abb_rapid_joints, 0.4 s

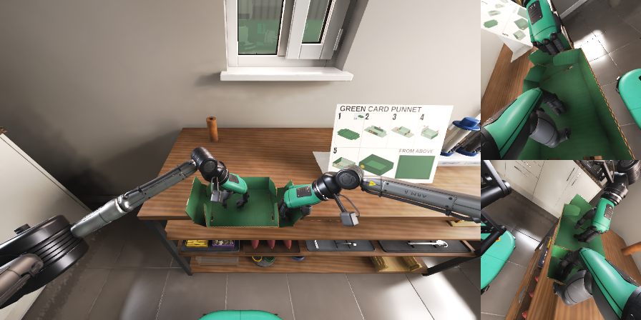R joints 78 68 -93 114 -83 46 139, 402 -167 22, -1 -5 -100, 21 98 -5, 11, tips 16 35 122, 22 65 124, 5 58 121, -10 40 61, -21 40 55. L joints 53 31 -60 100 62 -74 -18, 451 27 20, -5 18 -98, -29 94 19, 29, tips 15 -25 124, 23 -67 125, 6 -70 125, -10 -40 66, -22 -39 60. Torso joints 248. Base. Head 0 35. Camera 137 0 507, 75 0 -67, 0 -100 0
T_ROB_R: MoveAbsJ [77.5,67.9,-93.1,114.4,-83.1,45.9,139.1], vmax, fine, tool0;
T_ROB_R: g_MoveTo 11.3;
T_ROB_R: Set_thumb [16.3,35.2,121.6];
T_ROB_R: Set_index [22.5,65.0,123.8];
T_ROB_R: Set_middle [5.5,58.0,120.7];
T_ROB_R: Set_ring [-9.8,40.1,60.9];
T_ROB_R: Set_little [-20.8,40.0,55.2];
T_ROB_L: MoveAbsJ [53.2,31.4,-59.7,100.3,62.3,-74.1,-17.8], vmax, fine, tool0;
T_ROB_L: g_MoveTo 28.8;
T_ROB_L: Set_thumb [15.3,-24.6,124.4];
T_ROB_L: Set_index [23.4,-67.0,124.8];
T_ROB_L: Set_middle [6.3,-69.8,125.0];
T_ROB_L: Set_ring [-9.7,-40.3,66.0];
T_ROB_L: Set_little [-21.7,-39.5,59.6];
Set_torso [247.7];
Set_base [0.0,0.0,0.0];
Set_head [0.0,35.0];

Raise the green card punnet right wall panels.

T_ROB_R: MoveAbsJ [84.1,56.0,-96.0,112.6,-97.0,63.5,157.6], vmax, fine, tool0;
T_ROB_R: g_MoveTo 0.0;
T_ROB_R: Set_thumb [18.3,60.4,111.2];
T_ROB_R: Set_index [21.9,48.5,120.3];
T_ROB_R: Set_middle [5.7,50.5,118.9];
T_ROB_R: Set_ring [-9.7,41.2,57.3];
T_ROB_R: Set_little [-20.8,40.0,52.6];
T_ROB_L: MoveAbsJ [53.0,31.0,-60.4,98.8,62.0,-74.1,-18.2], vmax, fine, tool0;
T_ROB_L: g_MoveTo 41.7;
T_ROB_L: Set_thumb [15.4,-24.3,124.6];
T_ROB_L: Set_index [25.4,-87.0,126.8];
T_ROB_L: Set_middle [6.5,-75.1,127.7];
T_ROB_L: Set_ring [-9.7,-40.3,66.5];
T_ROB_L: Set_little [-21.4,-39.7,59.7];
Set_base [-0.1,0.0,0.0];
